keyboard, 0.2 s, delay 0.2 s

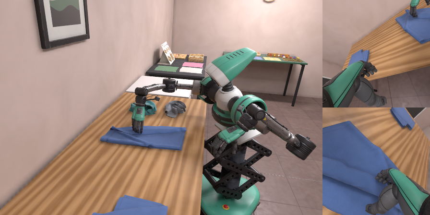R -102 695 1334, -3 94 34, -7 34 -94, 75, tips 15 1 124, 21 92 125, 4 92 125, -12 92 121, -27 90 109. L 294 575 885, 1 100 -1, 99 0 13, 75, tips 15 -2 124, 21 -92 125, 4 -92 125, -13 -92 122, -28 -94 108. Base. Camera 1540, 1 39 92, 100 -3 0

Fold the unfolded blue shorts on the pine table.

R> f4 l1
